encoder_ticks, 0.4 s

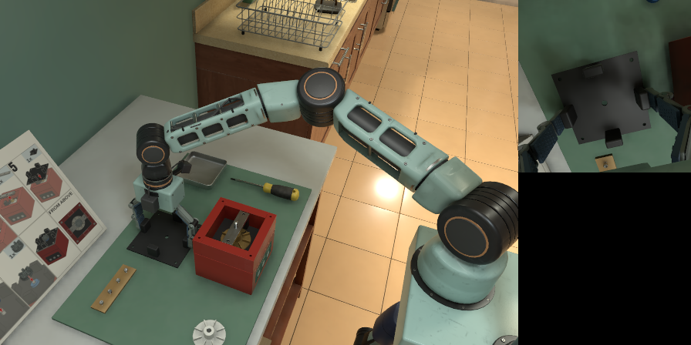R joints 30 77 64 70 -68 71 -57, 651 7 25, 0 0 -100, -100 0 0, 131. Torso joints 430. Base. Camera 223 575 855, 24 -70 -67, -93 -36 5
2388,2930,2773,2840,1276,2852,1400,131,430,0,0,2048

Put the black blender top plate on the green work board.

2388,2930,2773,2840,1276,2852,1400,138,430,0,0,2048
